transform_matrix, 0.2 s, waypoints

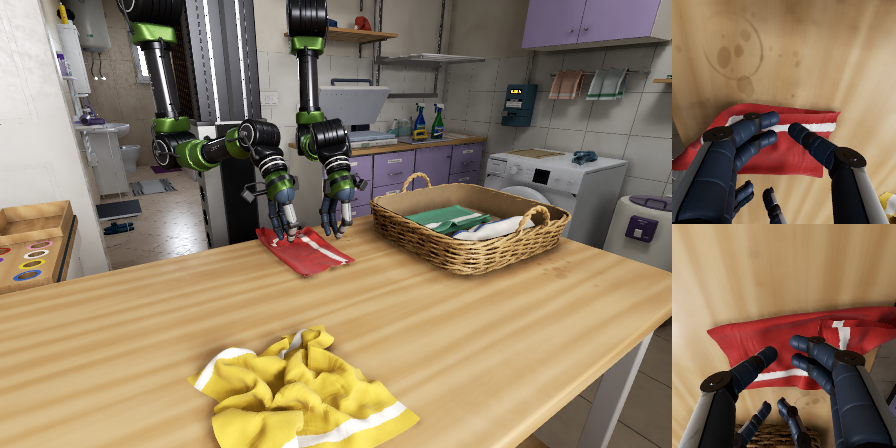R 485 -55 942, 4 10 -99, -100 1 -4, 14, tips 0 -16 145, 12 15 147, -12 15 147. L 513 62 934, -2 -9 -100, 100 0 -2, 10, tips 0 13 144, 12 -14 146, -12 -14 146. Base. Camera 1190 -361 1263, -79 49 -36, 53 85 0
right matrix: -0.001 -0.999 0.042 0.485 -0.995 0.005 0.103 -0.055 -0.103 -0.042 -0.994 0.942; gripper: 0.014; thumb: 0.000 -0.016 0.145; index: 0.012 0.015 0.147; middle: -0.012 0.015 0.147
left matrix: -0.003 1.000 -0.019 0.513 0.996 0.001 -0.087 0.062 -0.087 -0.019 -0.996 0.934; gripper: 0.010; thumb: 0.000 0.013 0.144; index: 0.012 -0.014 0.146; middle: -0.012 -0.014 0.146
base: 0.000 0.000 0.000

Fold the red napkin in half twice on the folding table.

right matrix: -0.004 -1.000 0.011 0.499 -0.995 0.005 0.095 -0.054 -0.095 -0.011 -0.995 0.926
left matrix: -0.001 1.000 -0.013 0.507 0.996 0.000 -0.088 0.061 -0.088 -0.014 -0.996 0.920; gripper: 0.013; thumb: 0.000 0.016 0.145; index: 0.012 -0.015 0.147; middle: -0.012 -0.015 0.147
